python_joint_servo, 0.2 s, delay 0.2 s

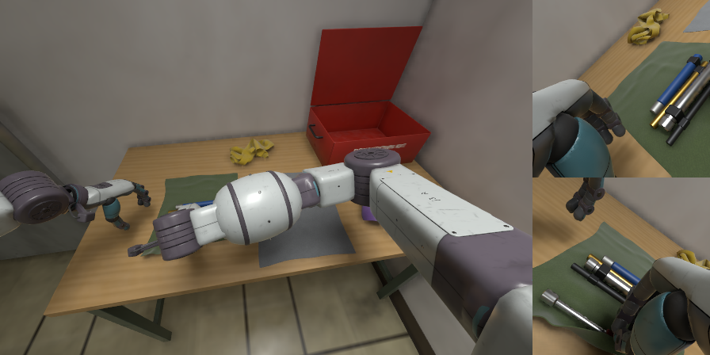R joints 92 19 -96 117 26 -95 98, 572 130 836, 4 0 -100, 100 1 4, 0, tips 22 57 147, 29 68 152, 6 69 151. L joints 94 73 -87 116 60 -41 27, 663 309 883, 3 -2 -100, -89 45 -4, 67, tips 21 -14 153, 30 -102 155, 6 -102 155. Torso joints 460. Base. Head -12 45. Camera 205 -17 1420, 69 -15 -71, -21 -98 0
right.servo_j([1.610, 0.328, -1.671, 2.048, 0.452, -1.658, 1.716])
right.gripper.move(0.000)
right.move_thumb(0.022, 0.057, 0.147)
right.move_index(0.029, 0.068, 0.152)
right.move_middle(0.006, 0.069, 0.151)
left.servo_j([1.648, 1.275, -1.516, 2.025, 1.051, -0.717, 0.464])
left.gripper.move(0.067)
left.move_thumb(0.021, -0.014, 0.153)
left.move_index(0.030, -0.102, 0.155)
left.move_middle(0.006, -0.102, 0.155)
torso.move(0.460)
base.move(0.000, 0.000, 0.000)
head.move(-0.211, 0.786)

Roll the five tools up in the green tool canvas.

right.servo_j([1.611, 0.328, -1.668, 2.052, 0.451, -1.662, 1.717])
right.move_thumb(0.022, 0.044, 0.153)
right.move_index(0.030, 0.074, 0.154)
right.move_middle(0.006, 0.073, 0.155)
left.gripper.move(0.068)
left.move_thumb(0.021, -0.015, 0.153)
